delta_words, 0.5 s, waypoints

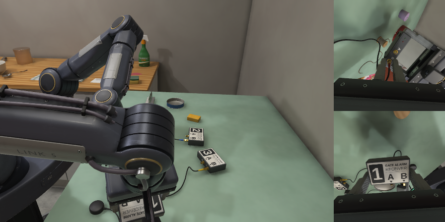R -51 360 311, -13 91 38, -95 0 -31, 84. L -91 348 334, 28 41 -87, 55 -81 -21, 15. Camera 467, 0 46 89, 100 -1 0

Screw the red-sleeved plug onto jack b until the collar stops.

R right 0 close 12 L right 0 tipnear 17 ccw 25 tipleft 52
